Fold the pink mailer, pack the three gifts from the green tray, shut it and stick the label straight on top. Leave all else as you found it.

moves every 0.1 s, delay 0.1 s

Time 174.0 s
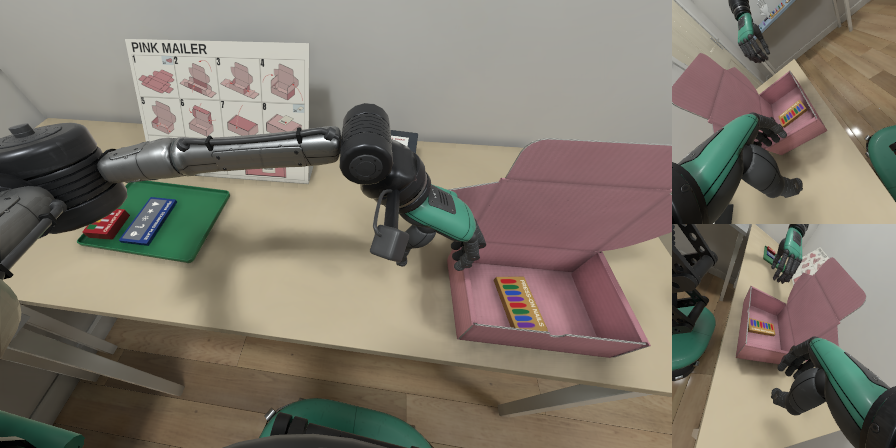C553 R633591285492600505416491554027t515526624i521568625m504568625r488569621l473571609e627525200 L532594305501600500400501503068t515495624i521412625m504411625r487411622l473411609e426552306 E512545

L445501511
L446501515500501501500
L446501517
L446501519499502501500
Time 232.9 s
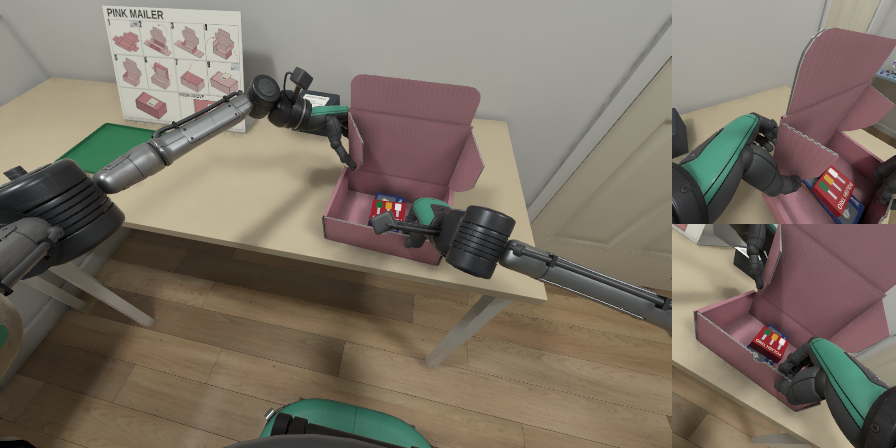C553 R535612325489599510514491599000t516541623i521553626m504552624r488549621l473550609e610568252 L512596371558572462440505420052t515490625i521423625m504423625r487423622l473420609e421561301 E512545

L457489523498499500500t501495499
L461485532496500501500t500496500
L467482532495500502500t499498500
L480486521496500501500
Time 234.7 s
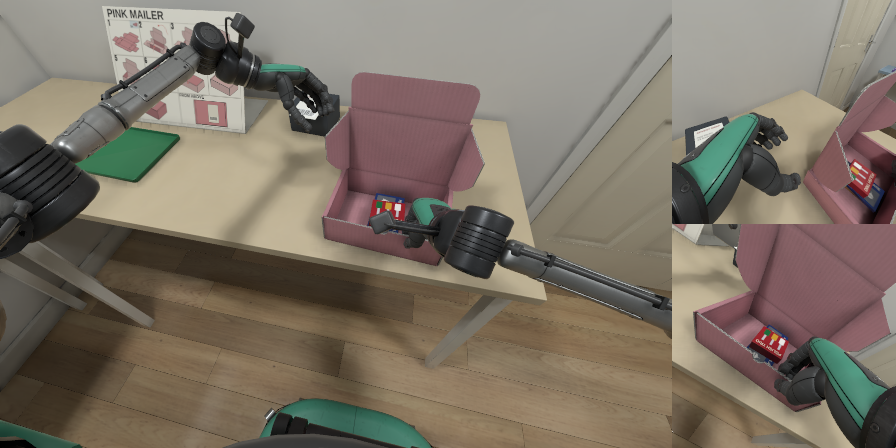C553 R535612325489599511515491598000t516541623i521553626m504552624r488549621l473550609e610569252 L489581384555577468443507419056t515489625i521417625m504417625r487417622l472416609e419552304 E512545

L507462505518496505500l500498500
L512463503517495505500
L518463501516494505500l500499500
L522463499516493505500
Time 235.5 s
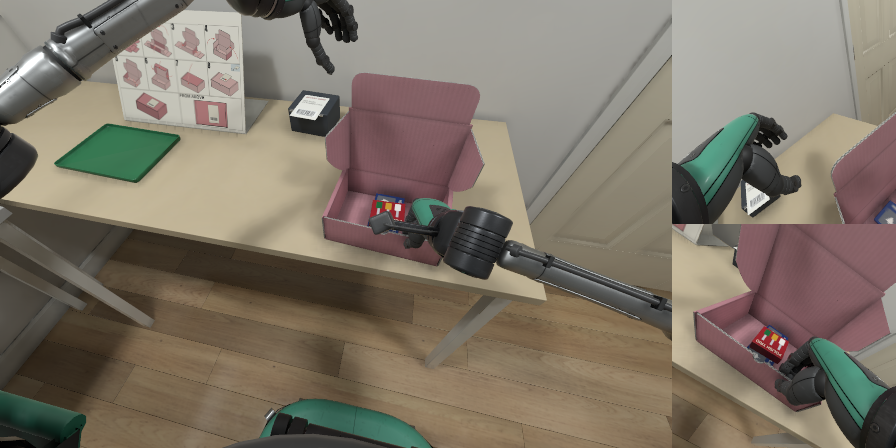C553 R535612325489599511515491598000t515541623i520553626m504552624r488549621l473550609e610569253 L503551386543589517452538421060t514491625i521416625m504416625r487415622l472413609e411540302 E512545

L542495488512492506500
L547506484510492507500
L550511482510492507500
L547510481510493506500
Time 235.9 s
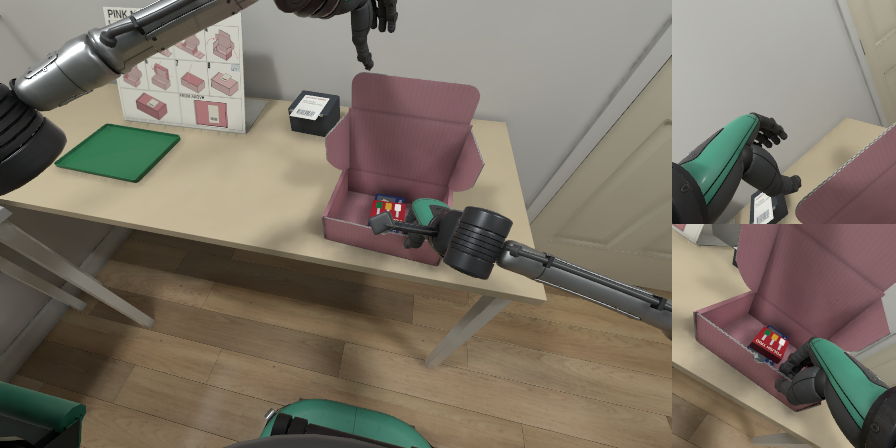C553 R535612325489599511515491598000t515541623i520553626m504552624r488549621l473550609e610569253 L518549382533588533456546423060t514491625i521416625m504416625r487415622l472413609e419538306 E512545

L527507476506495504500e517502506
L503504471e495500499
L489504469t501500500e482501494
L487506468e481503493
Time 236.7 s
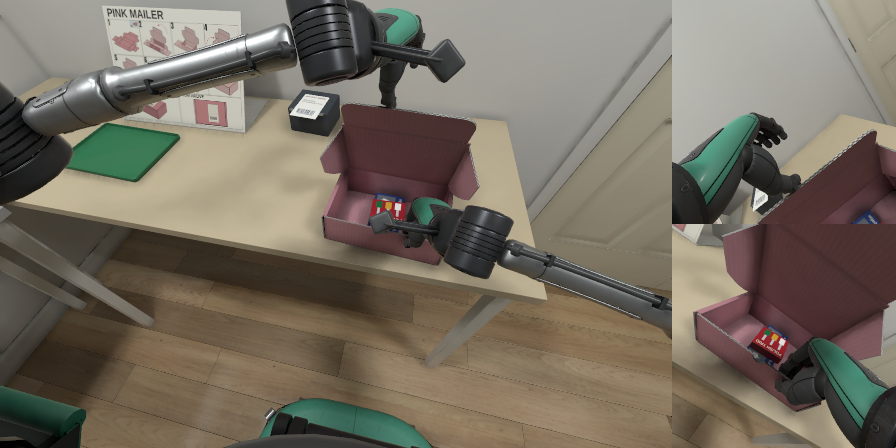C553 R534612325489599511515491598000t515541623i520553626m504552624r488549621l473550609e610569253 L525554359525586544459551424058t515489625i521416625m504416625r487415622l472413609e419540306 E512545

L496518487t501504499
Lt501505499
L500505502
Lt501507500
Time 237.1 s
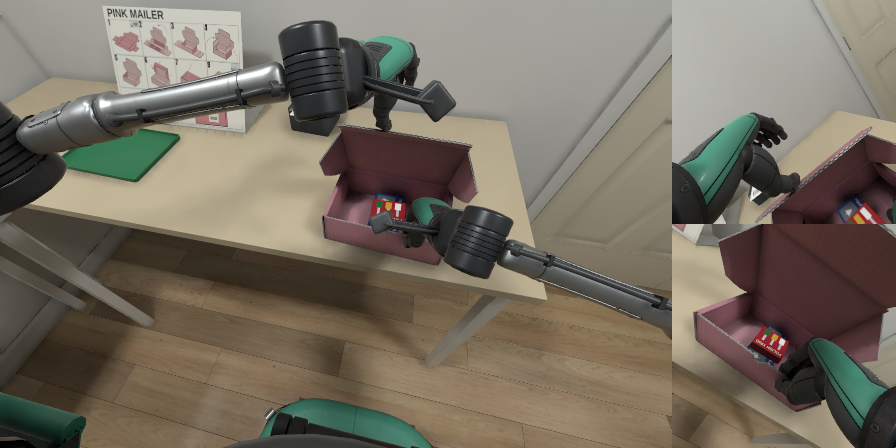C553 R535612325489599511515491598000t515541623i520553626m504552624r488549621l473550609e610569253 L523559352525587544459550424057t515487624i521416625m504416625r487415622l472413609e416543304 E512545

Lt501507500
Lt501508501
L500505501t501509501
L498515496
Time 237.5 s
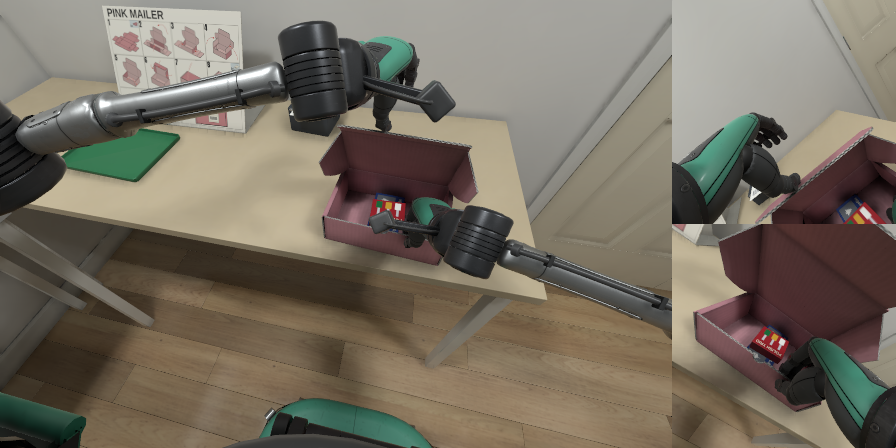C553 R534612325489599511515491598000t515541623i520553626m504552624r488549621l473550609e610569253 L523559352525587543459550424057t515488624i521416625m504416625r487415622l472413609e416543304 E512545

L496527491t501509500
L498535495
L501537504e499512497
L504535515t500511499e504511499
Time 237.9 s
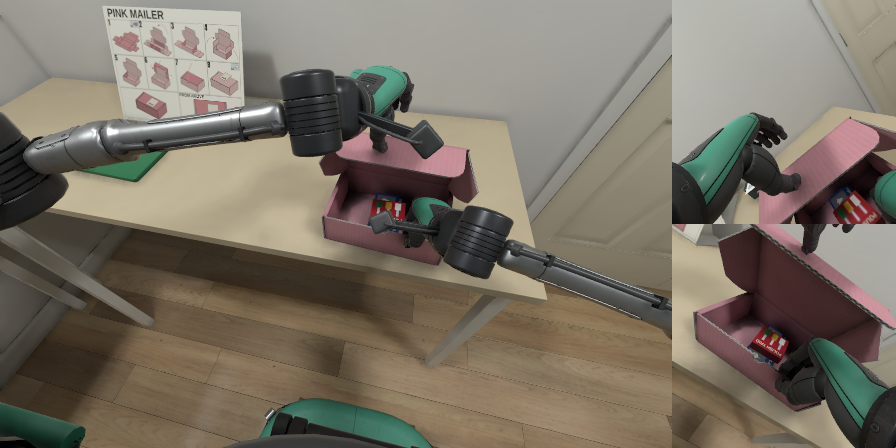C553 R535612325489599511515491598000t515541623i520553626m504552624r488549621l473550609e610569253 L522569350525586544459550424058t515489625i521416625m504416625r487415622l472413609e414547303 E512545

Rt500521491i500484494m500497499r501497498 L506529522
Rt500507497i500495498m500499499r500499499 L505519518
Rt500499500i499500500m500501500r500501500l500501500 Lt500501500
Rt499499500i498501500r500501500l500502500 L500503504t500498501
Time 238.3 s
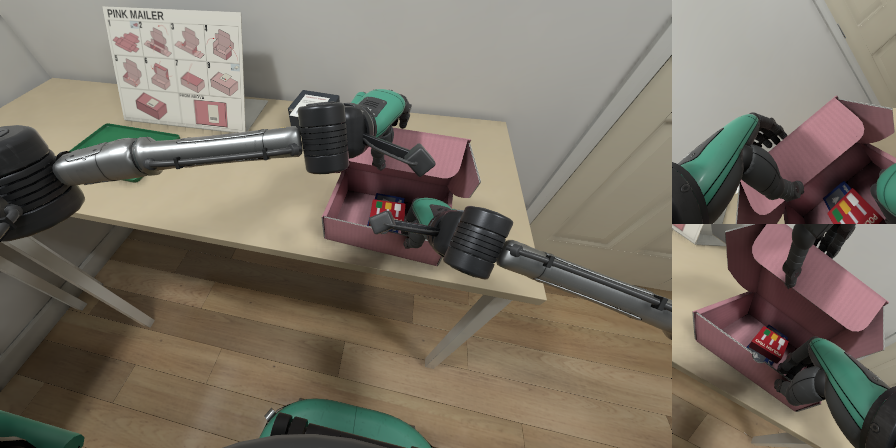C553 R535612325489599511515491598000t516540623i522554626m504552624r488550621l473550609e610569253 L524578355525587543458550424068t515498624i521416625m504416625r487415622l472413609e416551303 E512545

Rt500499500i499502500m500502500r500502500l500503500 Lt499496501
Rt500498500i499502499m500503500r500502500l500503500 Lt499495501
Rt500495500i499510500m500506500r500507500l500506500 Lt499496500
Rt500488500i500513500m500511501r500513500l499514500 Lt499496500
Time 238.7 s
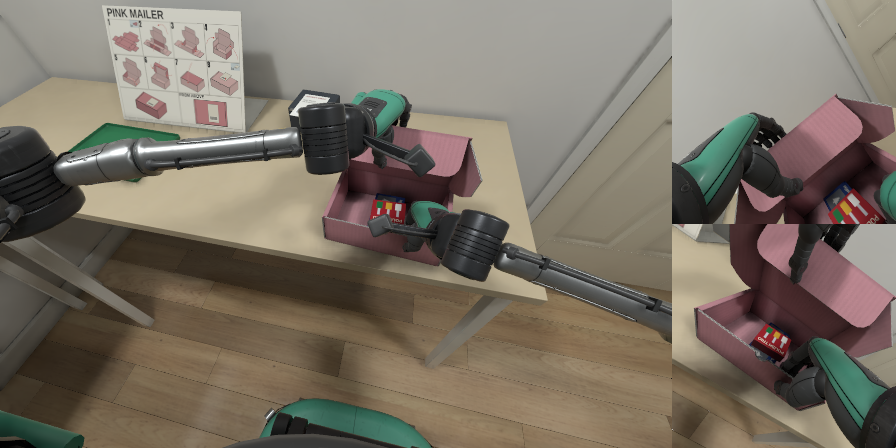C553 R534614325489599510515492598003t515537624i520557626m504555624r487552621l473553609e610569252 L524578355525587543459550424063t515494625i521416625m504416625r487415622l472413609e417551303 E512545

Rt500484501i501515500m500513501r500517500l499518501
Rt500483501i501513500m500513501r500518501l499517501 Lt500498500
Rt500489500i501509499m500512500r500513500l500512500
Rr500508500l501508499 Lt500499500
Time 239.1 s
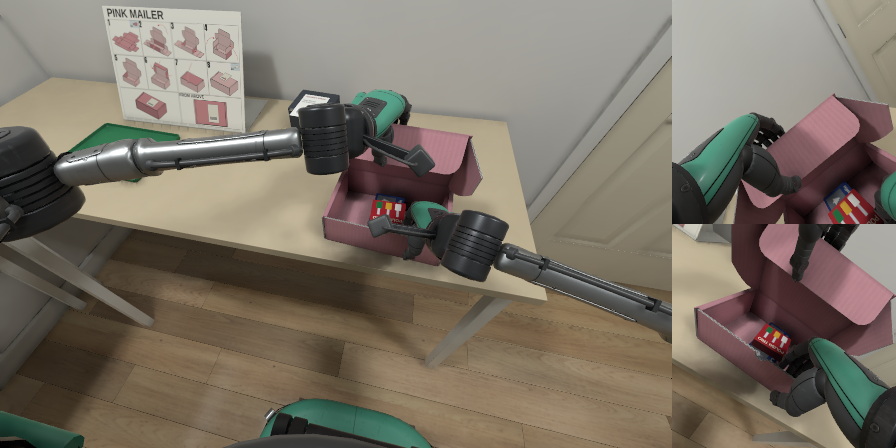C553 R534614325489599510515492598037t515520625i520574626m504570625r487572622l472573610e610569252 L524578355525587543459550424060t515491624i521416625m504416625r487415622l472413609e417551302 E512545

Rr500503500
hold
Rl500501500 L500498501
L498480497
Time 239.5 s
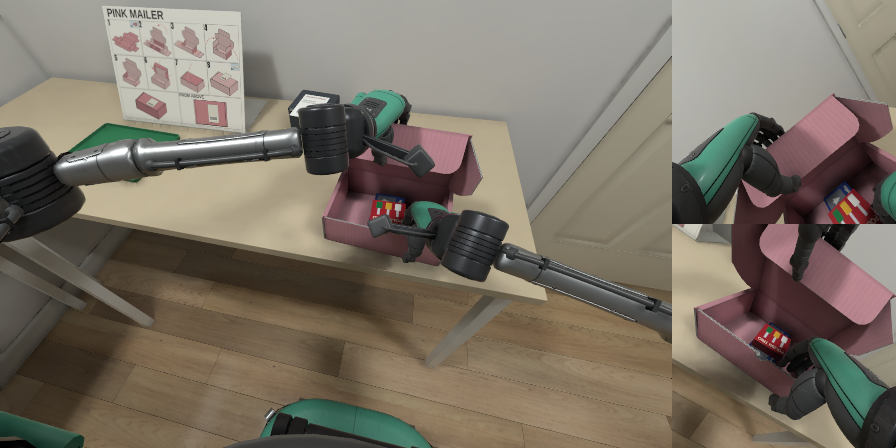C553 R534614325489599510515492598045t515517624i521577625m504576625r487577622l473579609e610569252 L524578355525587543459550424059t515490624i521416625m504416625r487415622l472413609e417551303 E512545

R501497500 L498460495
R501481498 L500448502e501475506
R505465495 L499449510499501500500t500497500i500503500m500503500r500503500l500502500
R517462491498498505500 L480466514495505496500t499500500i500505500m500505500r500505500l500504500
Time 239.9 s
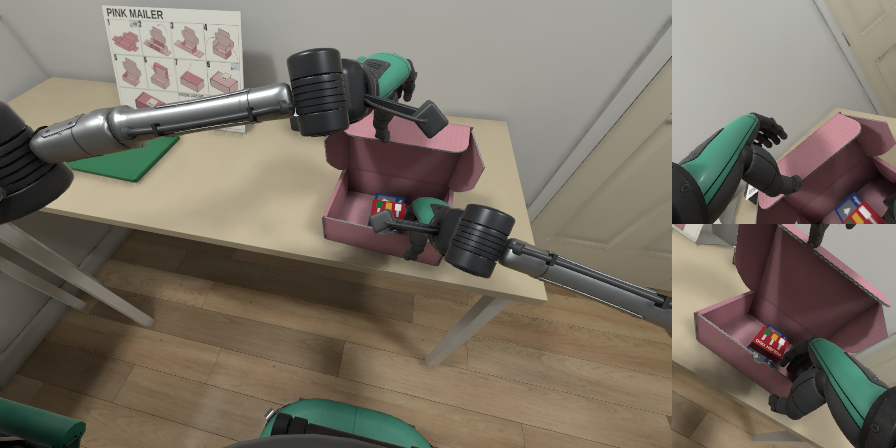C553 R535609324489599510515492598045t515517624i521577625m504576625r487577622l473579609e610568252 L524562355525587543459550424060t515491624i521415625m504416625r487415622l472413609e416545304 E512545

R530469488496495510500 L458485512490509493500t500501500i500505500m500505500r500505500
R538475486496493513500 L443495510487510490500t500501500i500505500m500505500r500505500l500504500
R540477485497493514500 L442497509486510490500t500495500i500501500m500501500l500504500
R543482488499494515500 L448502510485510490500t501483498i500506499m500502499
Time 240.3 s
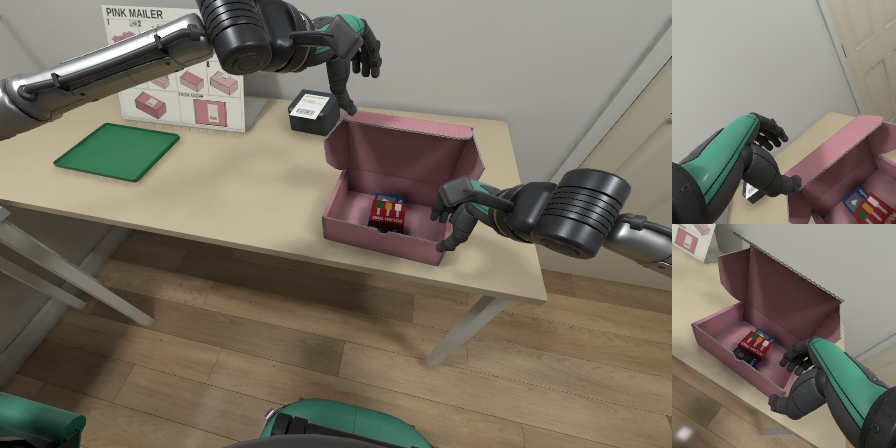C553 R546596319475597504509498600045t515517624i521577625m504576625r487577622l473579609e621559241 L507555359538588527455543422053t515490624i521422625m504422625r487421622l472418610e403540296 E512545

R546486493502495515500 L457509512485510490500t500496500i500501500m500501500
R547490497505496516500 L467520514485509491500t500497500i500503500m500502500
R545490501507496516500 L475529516484509492500t500504501i500499501m500500501e498507497
R537490515508496514500 L479533516484509492500t500501500i500499500
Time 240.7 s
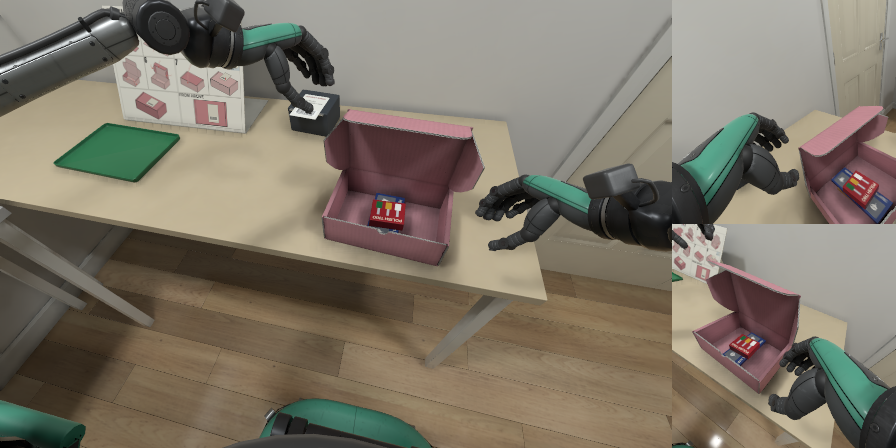C553 R563590316454589505503496600045t515517624i521577625m504576625r487577622l473579609e629544220 L491561363551586504449534421043t515482624i521424625m504424625r487422622l472421610e392540286 E512545

R528490531508495513500 L480533515484509492500
R520490541508493512500 L480534515484509492500
R516490542508493511500e496521528 L482532514485508492500
R509493527505495507500 L489521509490505495500
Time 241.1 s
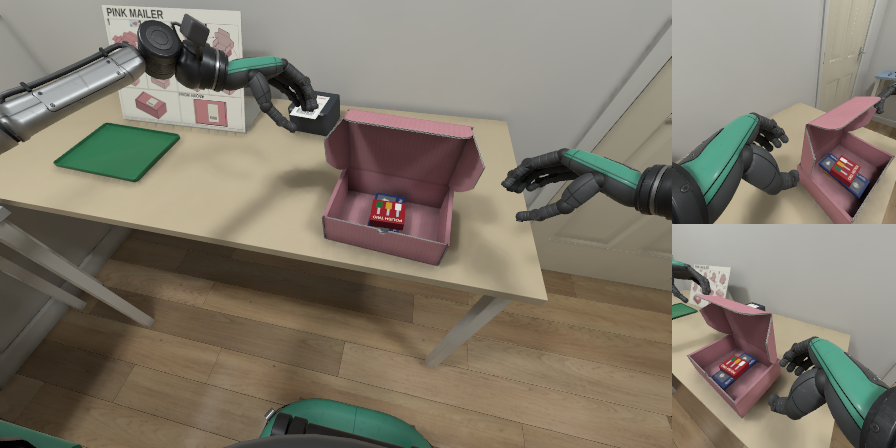C553 R573585329438578510497484599045t515517624i521577625m504576625r487577622l473579609e629544218 L483574369560577478443522421045t515483624i521423625m504423626r487422622l472421610e395545288 E512545

R503497510502498503500 L496508503496502498500
hold
hold
hold
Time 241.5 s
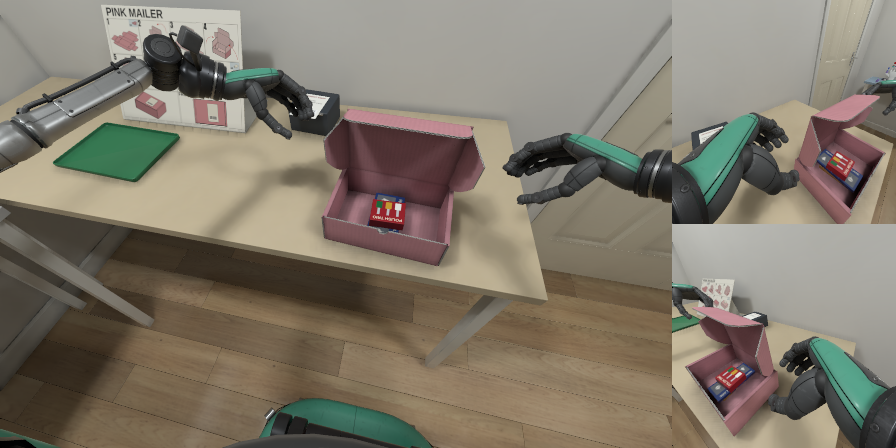C553 R575584334434574511494481598045t515517624i521577625m504576625r487577622l473579609e628547224 L481577370561574472441519422045t515483624i521423625m504423626r487422622l472421610e399549290 E512545

L500500500
R499501500
R499501500
R500501499
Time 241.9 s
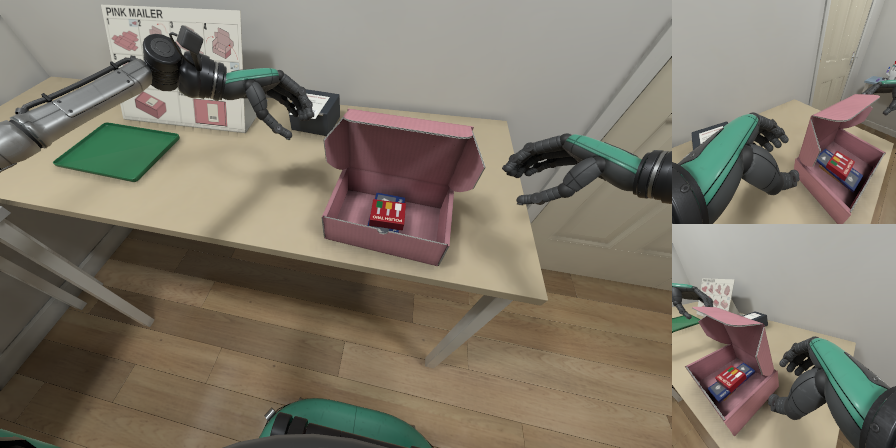C553 R574584333434575511494481598045t515517624i521577625m504576625r487577622l473579609e628547224 L481577370561574472441519422045t515483624i521423625m504423626r487422622l472421610e399549290 E512545

hold
hold
hold
R494497512498500501500 L510502503498500500500
R488494524496500501500 L521503506497500501500
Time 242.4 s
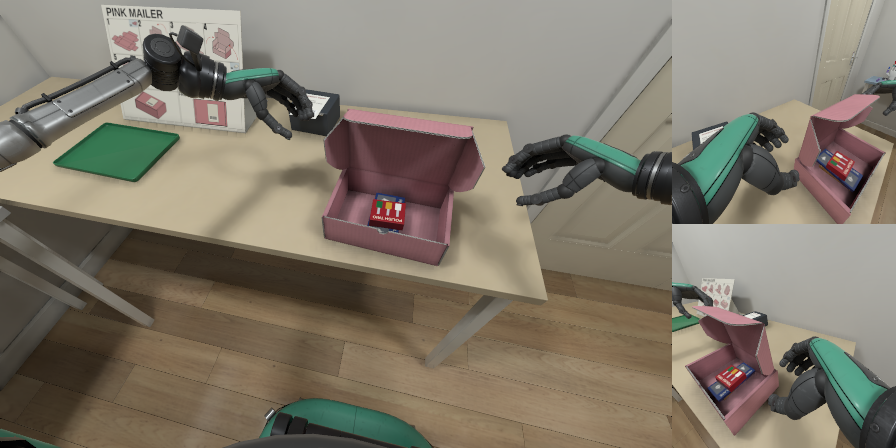C553 R575584333434575511494481598045t515517624i521577625m504576625r487577622l473579609e628547224 L481577370561574472441519422045t515483624i521423625m504423626r487422622l472421610e399549290 E512545

R485493532495500501500 L528505508496500502500
R487493532495500501500 L527505508496500502500
R486493530496500502500 L526505506495499501500
R485493527496500502500 L526503504496499501500
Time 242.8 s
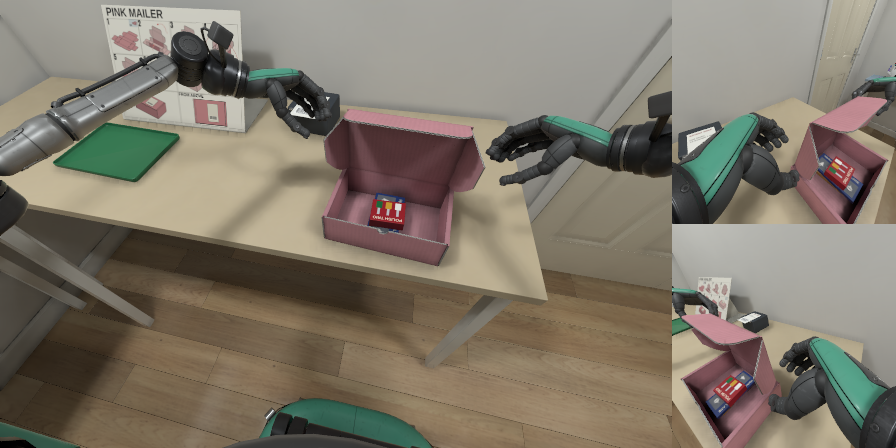C553 R570582343433574506494486599045t515517624i521577625m504576625r487577622l473579609e625552236 L489579372560574468441515421045t515483624i521423625m504423626r487422622l472421610e406550296 E512545

R480496514 L523502496e510497507
R476498502 L521502486
R473500496 L519501481500500500500
R474500496502500499500 L519501481501500500500
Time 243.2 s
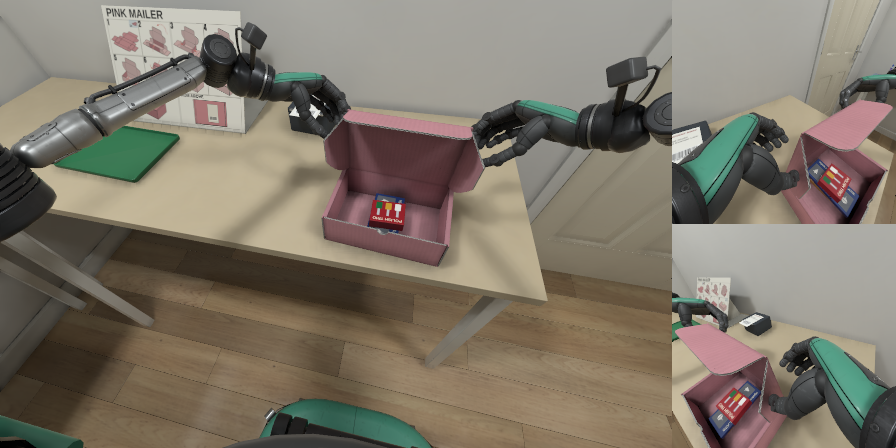C553 R562580351432573503494491599045t515516624i521577625m504576625r487577622l473579609e621554245 L500581371559573465441510420045t515483624i521423625m504423626r487422622l472421610e410550299 E512545

R480502493508500497500 L512502483507500498500
R488505487514500496500t501501501 L502504483514500495500
R493508482518500495500e510498476 L495507481518500494500
R493509480519500494500 L494508481519500494500
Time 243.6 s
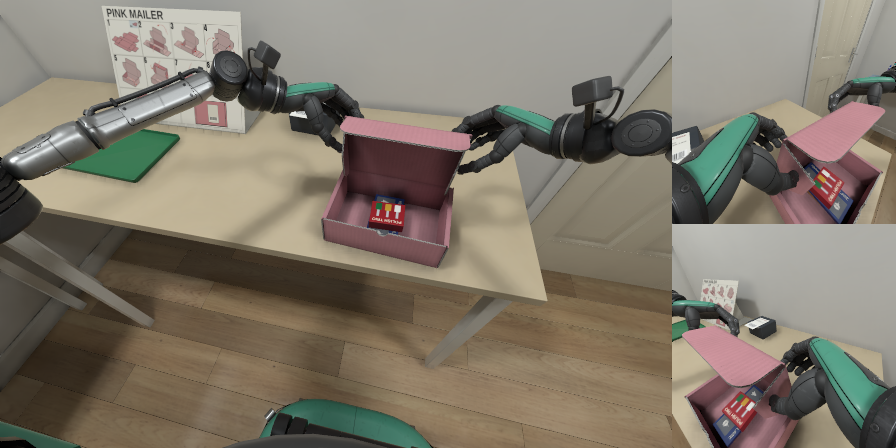C553 R554582348434575510494481598045t514516624i521577625m504576625r487577622l473579609e622554242 L505582364561574472441519421045t514483624i521423625m504423626r487422622l472421610e406551295 E512545

R494510482519500494500t501500500 L495511482519500494500t502500500
R494513483518500495500 L496513483518500494500
R494515485518499495500i500499501 L496515485518500494500
R494515486517499495500t501500500 L496515487517500494500i500501500
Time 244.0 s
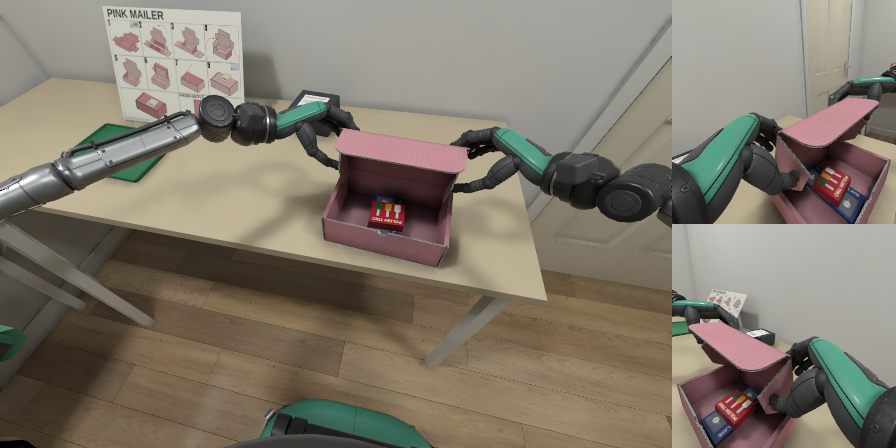C553 R552586342441575530492457590045t515517625i521578625m504576625r487577622l473579609e625554234 L503586358567574492444544430046t515483624i521422625m504423626r487422622l472421610e398557286 E512545

R496510491511500496500 L497511492511500496500t500500501
R498505497505500499500i500497500
R500501501501500500500 Li500501500
hold
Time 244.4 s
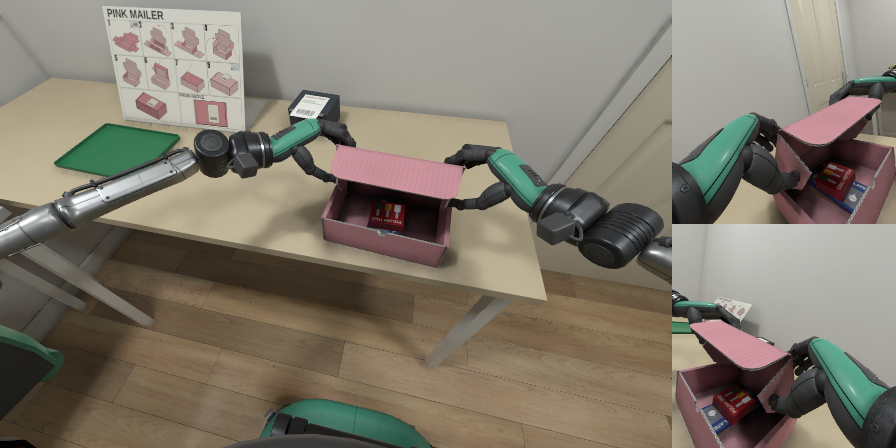C553 R551589339444572542488443581046t515517625i521579626m504576625r487577622l473579609e624561228 L502590355571571504446557438046t516484625i521423625m504423626r487422622l472421610e396563280 E512545

R500502500500500499500i500497500 L501501499501500500500
R498506497505500498500i500497499 L500505496506501498500i500502500
R497511494511500497500 L498511493511501496500t500499499e502522484
R497515492514500496500i500497499 L497515492513500496500e504529478
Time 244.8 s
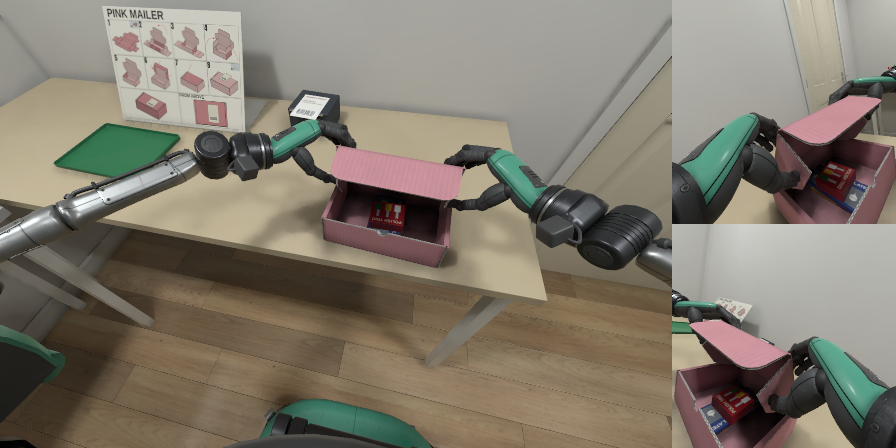C553 R551590339444571543488442580045t515517625i521578626m504576625r487577622l473579609e623562227 L502590355571570505446558439046t515484625i521423625m504423626r487422622l472421610e396565279 E512545

R498515492514501496500 L497514493514499496500e508533476
R499516493514501496500 L498515494514500495500e512536474
R501516495513501496500 L495513496513500496500t500502500i501498500m500497499r500497500l500497500e513531477
R501511497508501497500 L482497504505500498500t500509500i501491500m500492499r500492500l500492500e498505489
